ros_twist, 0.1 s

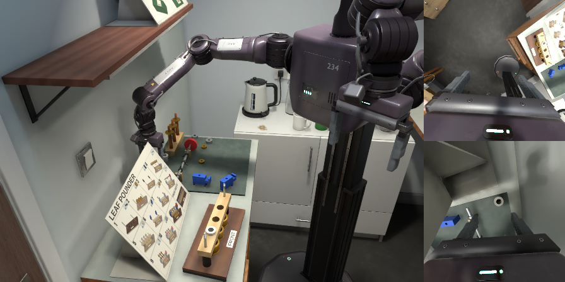R 474 -540 149, -1 1 -100, 53 -85 -1, 75. L 431 297 576, 0 0 -100, 0 -100 0, 110. Base. Camera 975 542 930, -52 -68 -52, -78 62 -4

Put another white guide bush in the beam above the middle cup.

right_twist: {linear: {x: 0.059, y: -0.043, z: -0.168}, angular: {x: -0.04, y: 0.02, z: 0.14}}
right_gripper: {position: 0.075}
left_twist: {linear: {x: 0.000, y: 0.000, z: 0.000}, angular: {x: 0.00, y: 0.00, z: 0.00}}
left_gripper: {position: 0.110}
cmd_vel: {linear: {x: 0.000, y: 0.000}, angular: {z: 0.00}}
